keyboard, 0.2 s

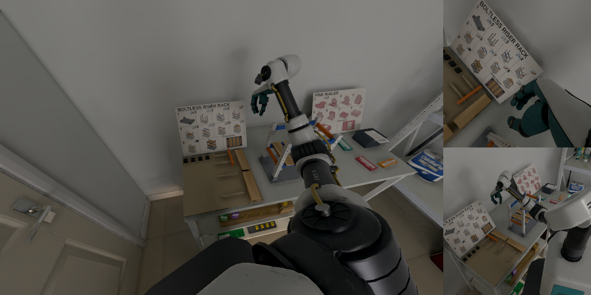R 174 379 608, 6 99 -15, -46 16 87, 18, tips 15 30 125, 24 64 125, 7 64 126, -10 40 66, -22 39 59. Base. Camera 712, 0 71 70, 100 0 0

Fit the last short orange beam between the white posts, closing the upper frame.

> w1 x1 B 22 39 0.0
